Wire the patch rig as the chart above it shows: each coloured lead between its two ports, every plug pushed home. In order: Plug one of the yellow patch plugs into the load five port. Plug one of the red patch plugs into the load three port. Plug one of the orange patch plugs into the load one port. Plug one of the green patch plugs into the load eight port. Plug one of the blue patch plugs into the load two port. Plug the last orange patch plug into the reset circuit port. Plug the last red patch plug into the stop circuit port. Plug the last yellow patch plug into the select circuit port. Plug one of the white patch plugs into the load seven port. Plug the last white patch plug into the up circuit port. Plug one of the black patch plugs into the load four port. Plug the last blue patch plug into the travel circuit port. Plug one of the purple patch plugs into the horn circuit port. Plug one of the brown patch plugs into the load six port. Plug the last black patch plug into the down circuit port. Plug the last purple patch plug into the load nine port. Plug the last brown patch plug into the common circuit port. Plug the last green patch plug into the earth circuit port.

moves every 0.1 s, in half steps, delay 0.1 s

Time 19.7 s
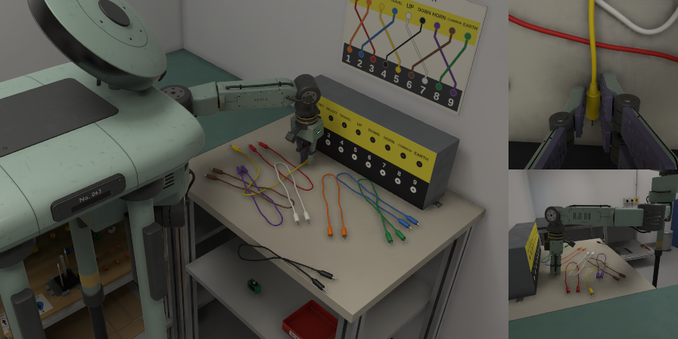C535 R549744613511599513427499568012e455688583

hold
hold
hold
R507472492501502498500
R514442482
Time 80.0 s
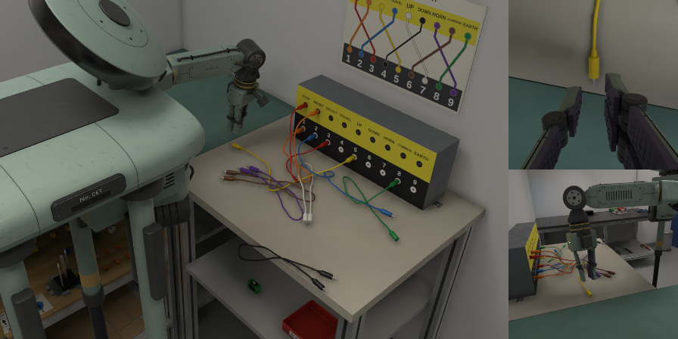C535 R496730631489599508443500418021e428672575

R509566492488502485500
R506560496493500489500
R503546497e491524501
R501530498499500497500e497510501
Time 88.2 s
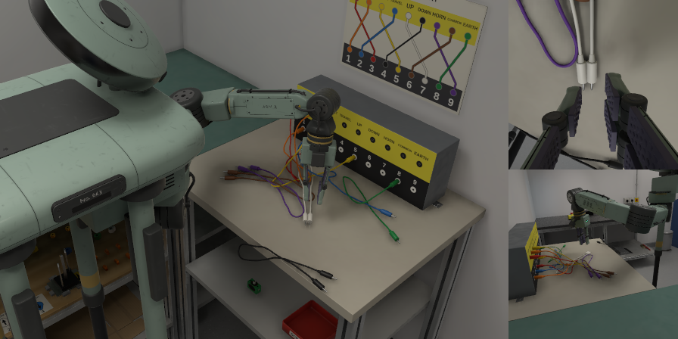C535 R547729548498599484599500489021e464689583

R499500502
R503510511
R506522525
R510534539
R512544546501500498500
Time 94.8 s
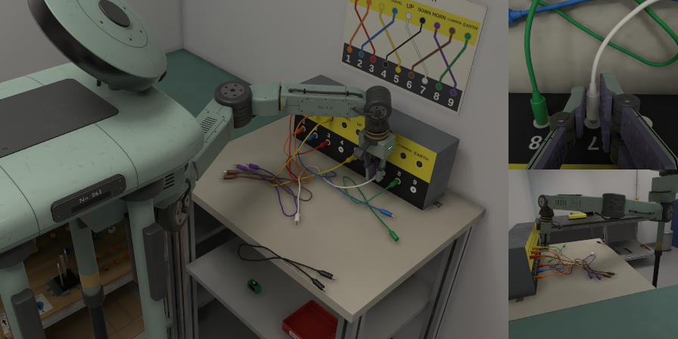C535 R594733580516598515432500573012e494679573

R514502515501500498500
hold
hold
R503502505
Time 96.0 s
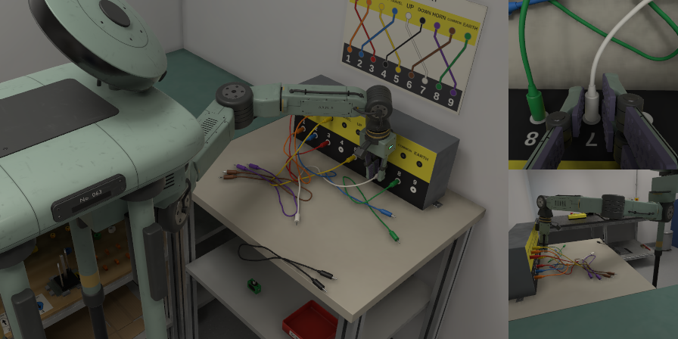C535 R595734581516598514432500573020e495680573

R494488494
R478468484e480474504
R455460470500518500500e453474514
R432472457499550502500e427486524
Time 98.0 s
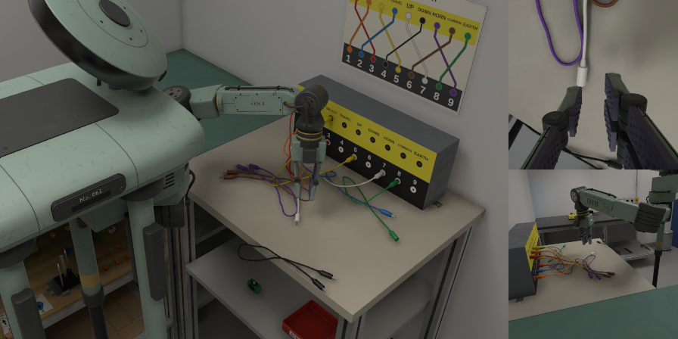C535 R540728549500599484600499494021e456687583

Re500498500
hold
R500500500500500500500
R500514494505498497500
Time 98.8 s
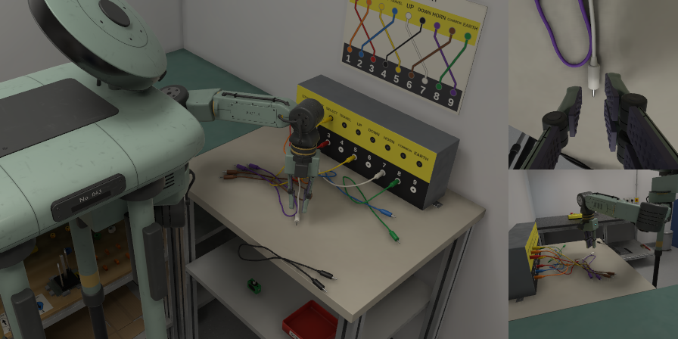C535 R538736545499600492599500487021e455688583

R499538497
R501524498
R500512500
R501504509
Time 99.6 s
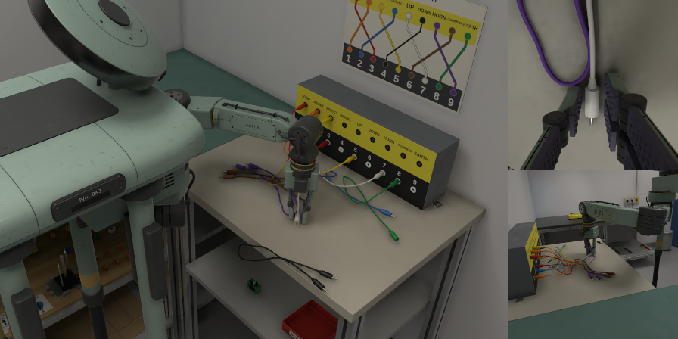C535 R538745548500600496599500489021e454691583

hold
hold
hold
hold
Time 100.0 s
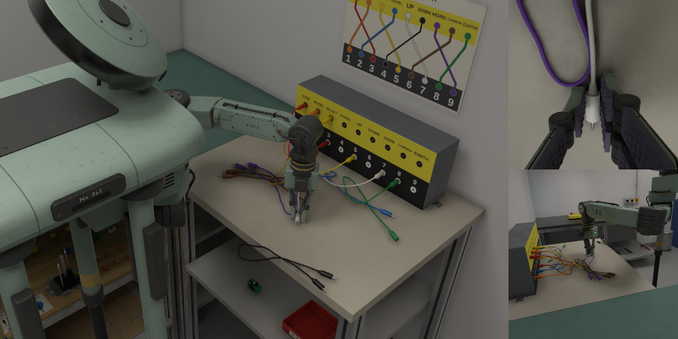C535 R539745548500600497599500489012e455691583

hold
hold
hold
R501474504500492500500
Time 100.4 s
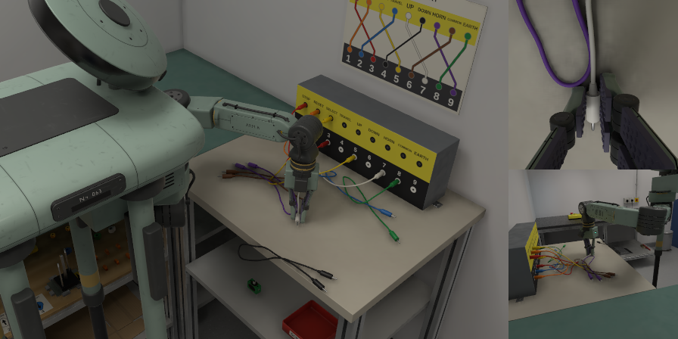C535 R539745548500600497599499489012e455691583

R505444510500480500500
R517426527498452499500e508452494
R530426544497424501500e513446494
R536438556497410501500e515450492
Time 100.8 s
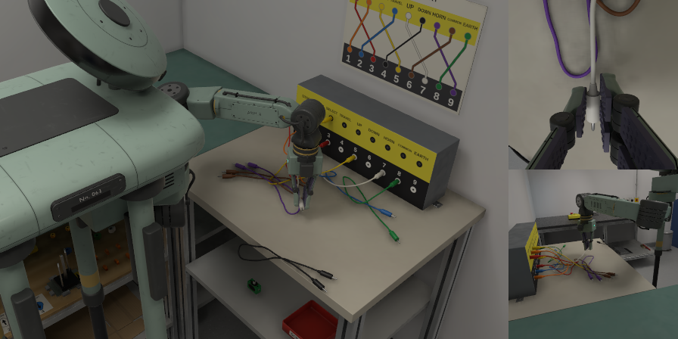C535 R541733552501600496599499513011e455685583

R540450557500406500500e517458493
R538460557500406500500e520460492
R537466554501406498500e518460491
R535466554501406498500e520462490
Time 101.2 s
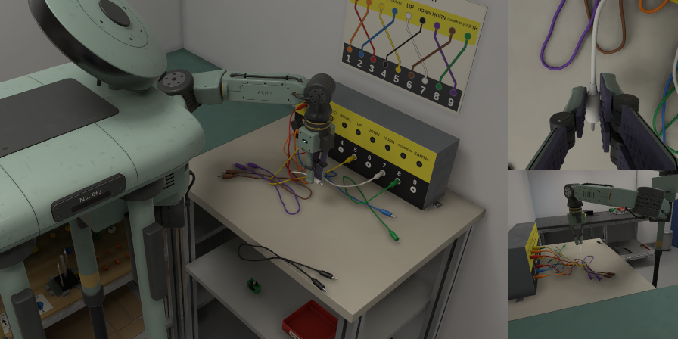C535 R550722565503600496562501578011e459674581

R536464552501404498500e523462489
R537464554500406500500e527464488
R538464557502404501500e534464486
R539466559502404501500e539468485
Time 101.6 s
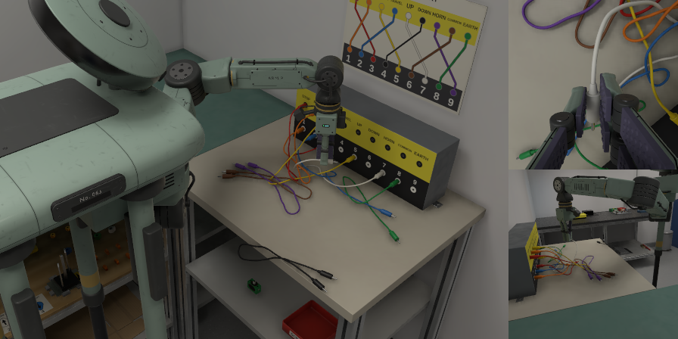C535 R558715577504600499498501600011e465666578

R544470565503406499500e545470483
R554478573503408499500e559480482
R560490574503420499500e571494483
R556504565503448499500e568508487
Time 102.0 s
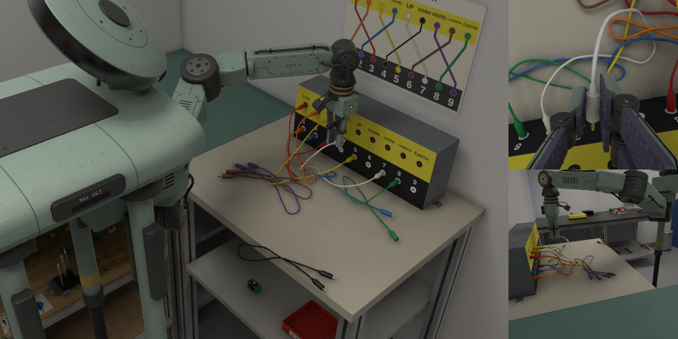C535 R567710589504600502443501582011e474662575

R542512545e549514491
R524512523e527510494
hold
hold
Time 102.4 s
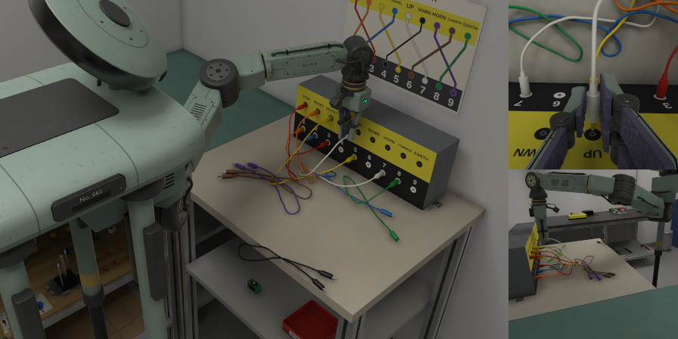C535 R574712597504600503431500573012e485664573

hold
R503502505
R508504509
R510506509
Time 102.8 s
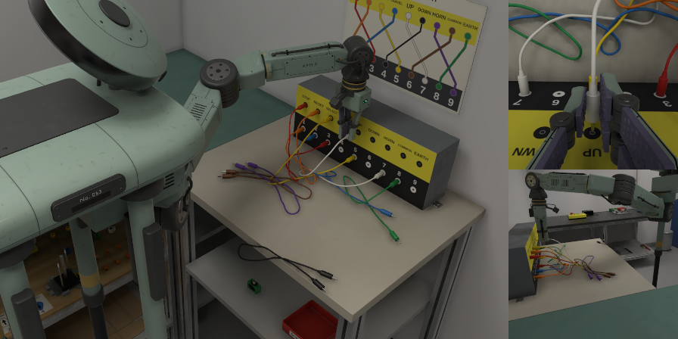C535 R575712598504600504432500573012e485664573

R508506507
R504504506
R504502506
R506500506
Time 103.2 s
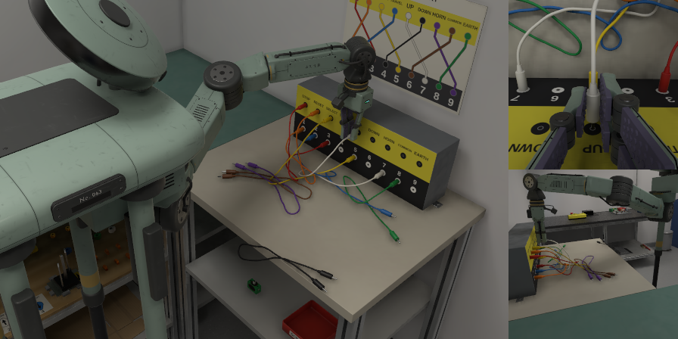C535 R576713599504600504432500573011e488665572

R506500506
hold
hold
hold
R504500506
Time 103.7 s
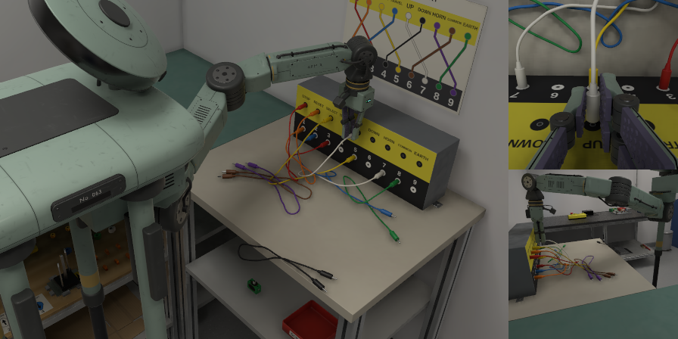C535 R577713600504600503432500573012e489666572

R510500509
R513502513
R515502513
hold
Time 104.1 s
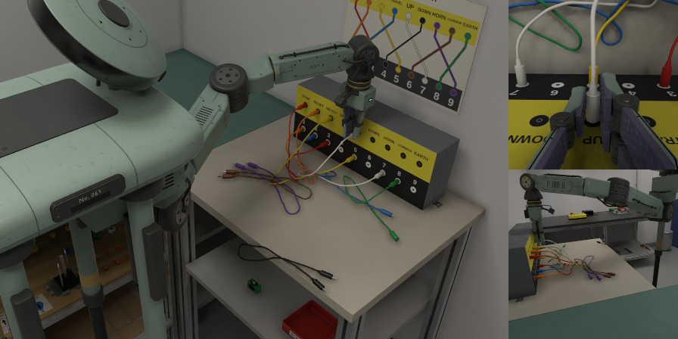C535 R578713601503600503432500573011e491667571

hold
R503502503
R498502499
hold
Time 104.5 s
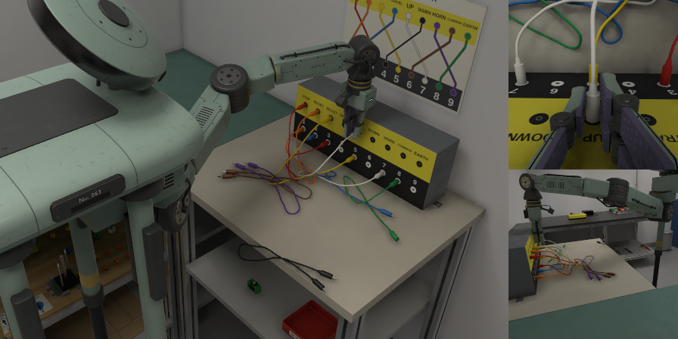C535 R578713601504600503432500573011e492667571

R498500499
hold
hold
R498500499499500502514
R498500499499500502509
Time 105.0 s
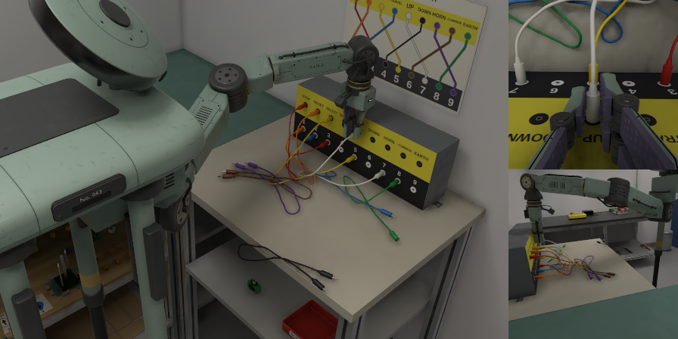C535 R578713601504600504432500573012e491666572

hold
hold
R495488490
R485464474
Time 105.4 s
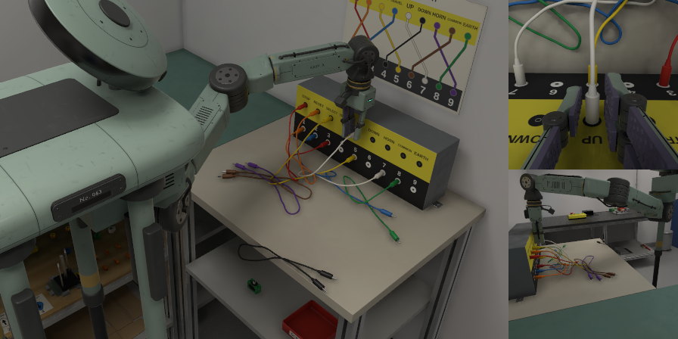C535 R578713601503600503432500573021e491667571

R476460446501508498500e459466503
R471480410501522498500e441470508
R467504384501536498500e438488515
R467518375501546498500e449518521
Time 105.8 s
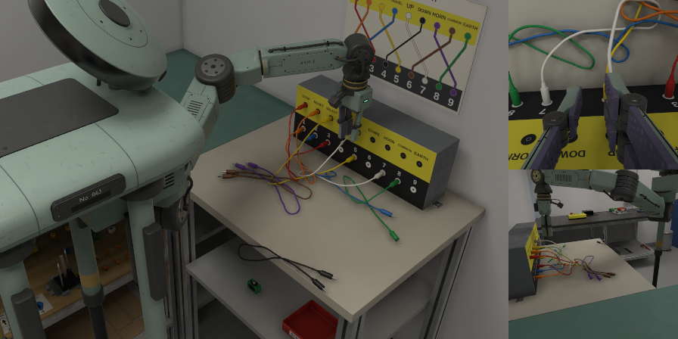C535 R572707584505600504443500582021e480661573

R468522374499552497500
R469524376499556497500
R468524374499562497500
R468526374499564497500e486520510
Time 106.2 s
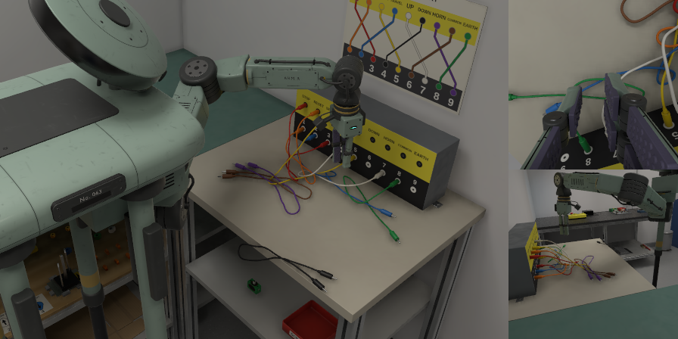C535 R566712561509600503474499597021e474664576

R469526376497566497500e496518507
R469526372497568497500e506522506
R470524374497566497500e517526506
R470524374497564497500e528526503
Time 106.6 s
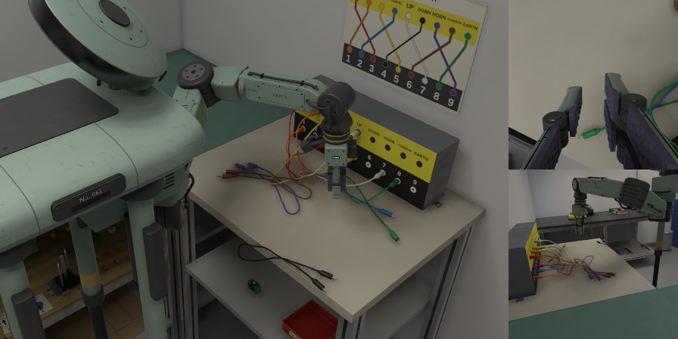C535 R559717535512599498521499598021e472668578

R470524374497562497500e538524500
R470526374497558497500e548522495
R469526376497554497500e556518489
R469526378496550499500e564514483
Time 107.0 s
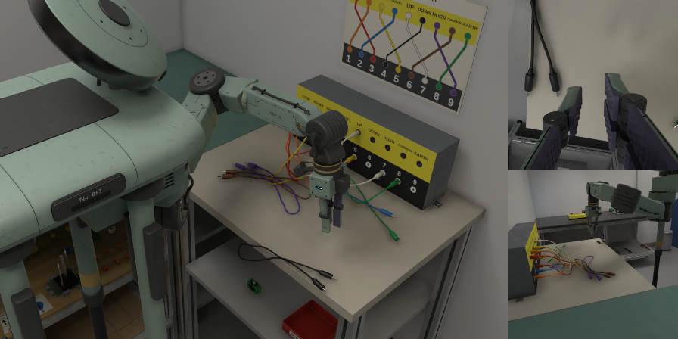C535 R552722508512599492560499580021e480672577

R472524394496540499500e563512481
R480526415496528499500e554512482
R488522448496516499500e533510488
R495512477
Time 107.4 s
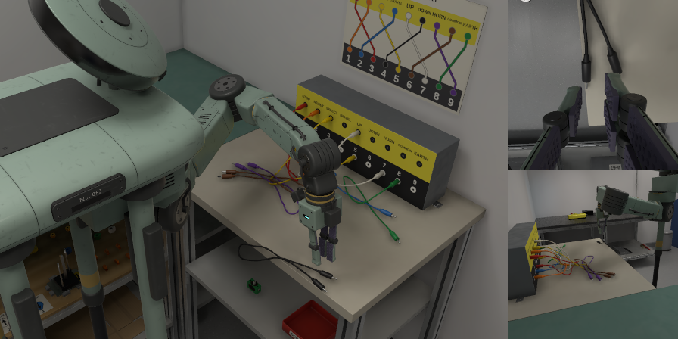C535 R546728488511599487579499562021e494675573

hold
hold
R498524506
R494550511499498502500
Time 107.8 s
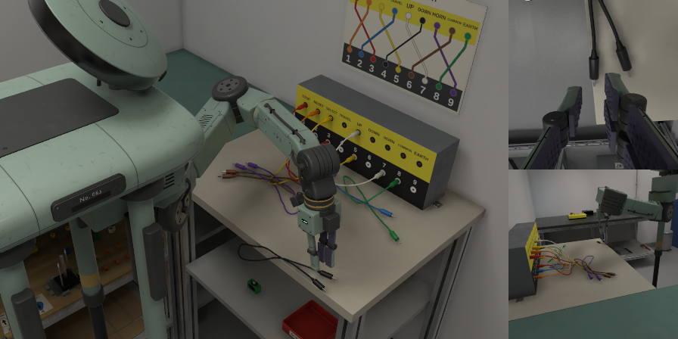C535 R546730487510599487579500561021e494676573

R494562511
R497558508500498500500e493522508
R499544504
R499528502
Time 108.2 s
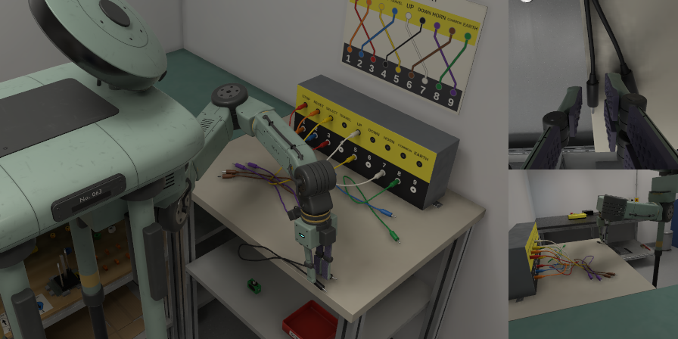C535 R545741489510599487578501562021e493681575

R500516500
R500510500
hold
hold
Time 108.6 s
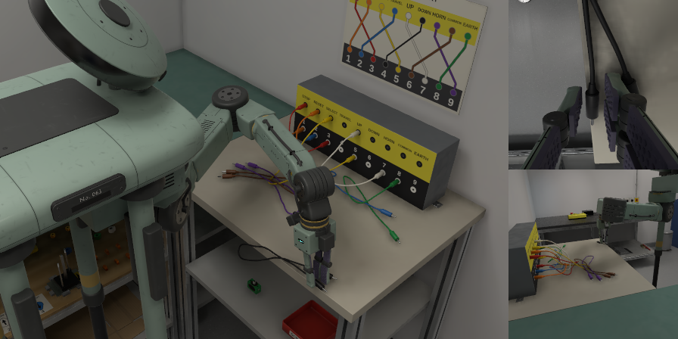C535 R545744489510599487578500562021e493683575

R500502500500500500479
hold
hold
hold
hold
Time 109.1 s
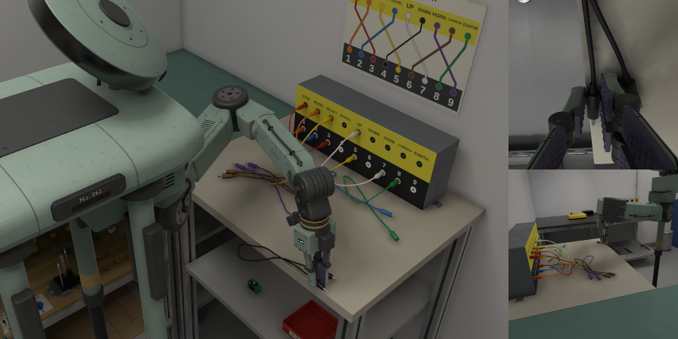C535 R545744489510599487578500562013e493682575

hold
hold
hold
R501472504500498500500
R503444518500494500500
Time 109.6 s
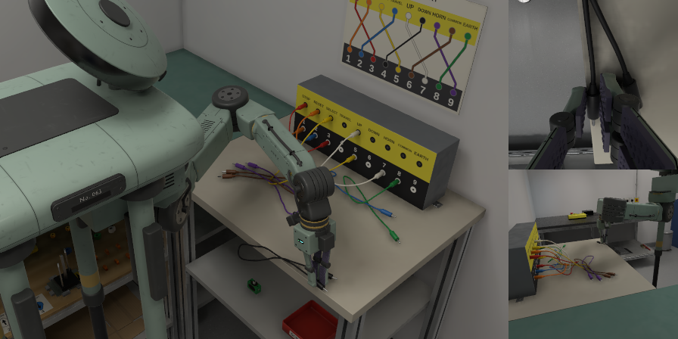C535 R545744489510599487578500562012e492682575

R508432551500484500500
R513440582500476500500e432478520
R515454606500468500500e419486522
R517466613500464500500e420490518
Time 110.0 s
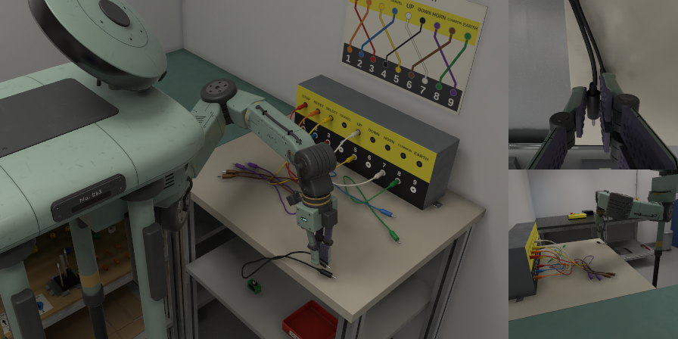C535 R547731501512598488569500572012e480678579

R519472616500462500500e429492512
R519472614500460500500e438492509
R519472616501456498500e444490505
R516472617501454498500e451488501
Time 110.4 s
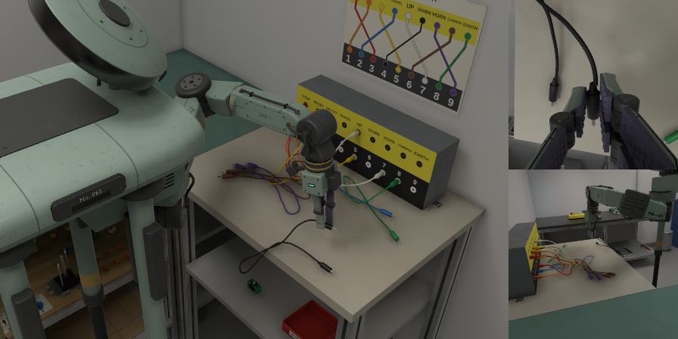C535 R551725523515598490550501587012e469677581

R516472617503452499500e460486499
R519472616503452499500e472482497
R519472616503450499500e480480496
R517472615501452498500e487482496
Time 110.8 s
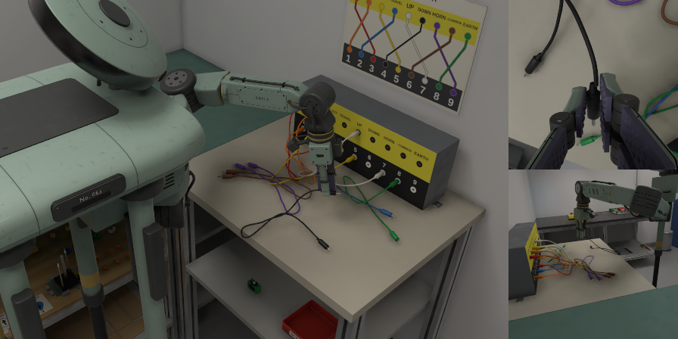C535 R555719547518598496518501598012e460674581

R518470618501450498500e493480496
R518472618501452498500e502480494
R518472618503452499500e513478494
R519472616503454499500e519482494
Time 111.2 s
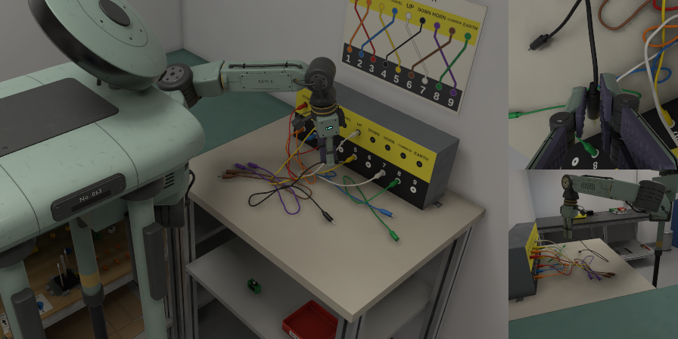C535 R559713575519598503478501598012e459670579

R519470616503456499500e527484494
R518480611503458499500e532486494
R518514592504462499500e528504499
R515554570504464499500e522522505
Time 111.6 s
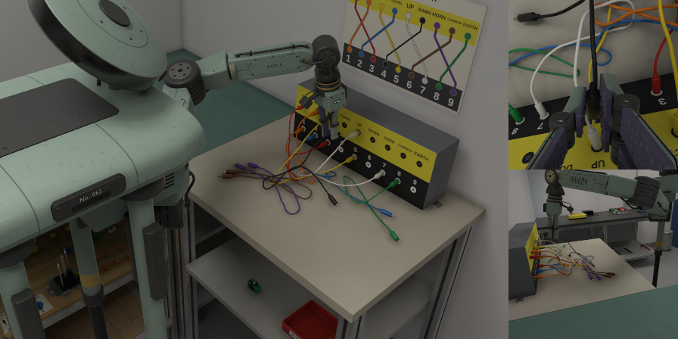C535 R562708596518598508452501588012e464668579

R514590540503470499500e510538509
R511604518503476499500e501544511
R509594505503486499500e503538509
R506568500
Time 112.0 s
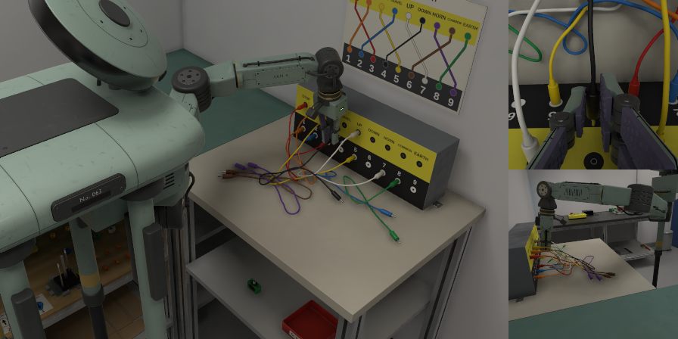C535 R565723606515598514434500575012e467674580

R503540499
hold
hold
hold
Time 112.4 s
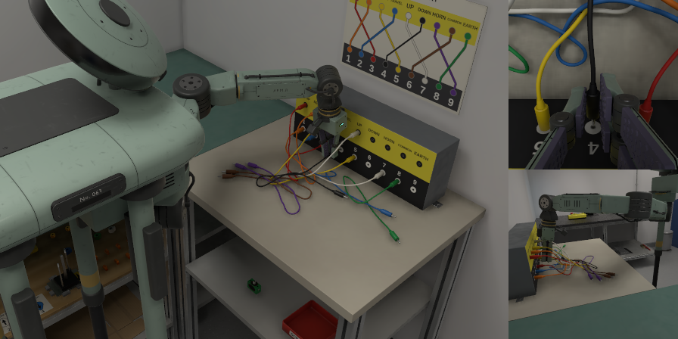C535 R565733607516598515432500573012e467678581

hold
hold
R503502503500498500500
R506502506
R508504507
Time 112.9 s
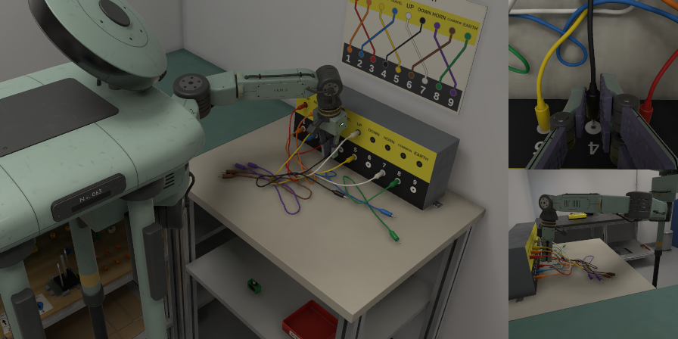C535 R565733607516598515432500573012e467678581

R506506506
R508504509501500498500
R510500509
R513498513
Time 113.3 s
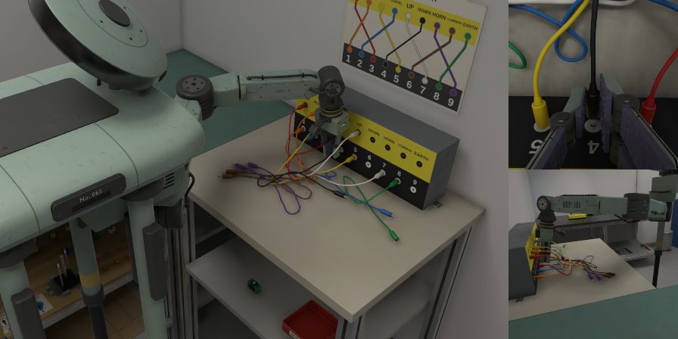C535 R567734608515598514432500573012e469679581

R513500513
R515500513
R516500516
hold
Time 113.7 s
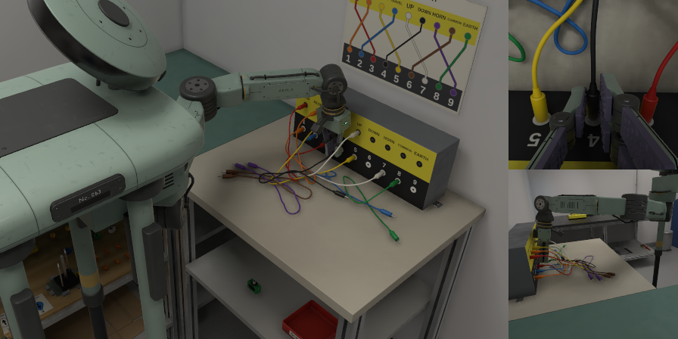C535 R569733610515598514432500573012e472680581

hold
R503502503
R498502499
R497500497
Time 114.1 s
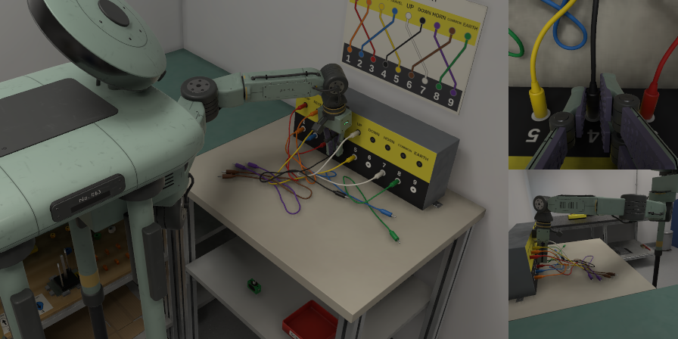C535 R569733610516598514432500573012e472680581

hold
hold
R498500499499500502514
R498500499499500502509
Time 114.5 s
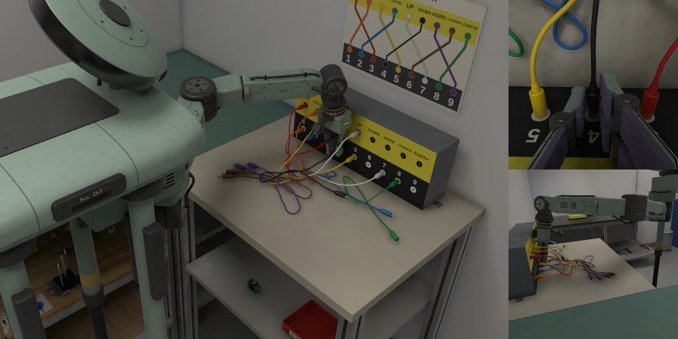C535 R569733610516598515432500573012e471680581

hold
hold
R499496497
R492472493e491480497
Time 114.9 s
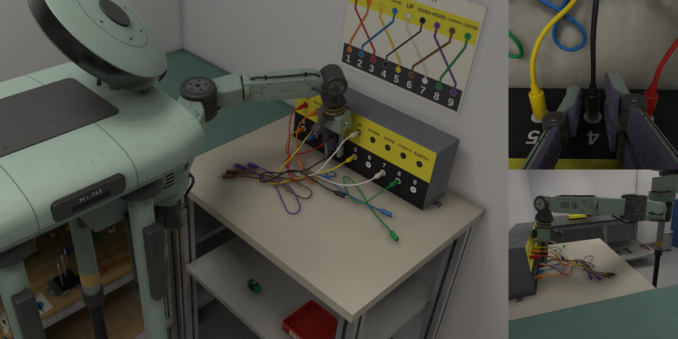C535 R569734610516598515432500573021e471680581

R487442487500502500500e485468495
R489410488498516499500e490460492
R501394485497534501500e504456489
R520402465499548502500e521462486
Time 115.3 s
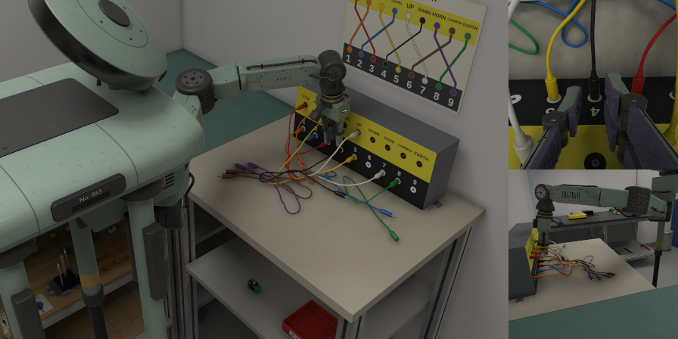C535 R567720608517598513437500578021e469674580

R541424433499558502500e539470485
R555460411499562502500
R566486397499568502500
R567514394499572504500e563516489
